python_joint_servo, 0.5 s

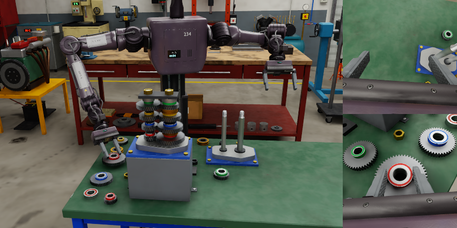R joints 40 89 -100 107 20 0 -110, 437 -371 45, 74 30 -60, 38 -93 0, 46. L joints 135 105 -121 128 -66 -9 -80, 473 367 299, 65 -14 -74, -21 -98 0, 110. Torso joints 778. Base. Camera 1747 -345 719, -92 16 -36, 18 98 -2
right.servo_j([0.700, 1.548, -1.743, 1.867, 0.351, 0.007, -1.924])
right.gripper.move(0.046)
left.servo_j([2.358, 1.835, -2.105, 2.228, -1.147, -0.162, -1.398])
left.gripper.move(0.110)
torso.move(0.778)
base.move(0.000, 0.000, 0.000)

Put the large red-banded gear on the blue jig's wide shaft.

right.servo_j([0.720, 1.484, -1.665, 2.213, 0.313, -0.438, -1.979])
right.gripper.move(0.037)
left.servo_j([2.358, 1.837, -2.105, 2.229, -1.147, -0.162, -1.399])
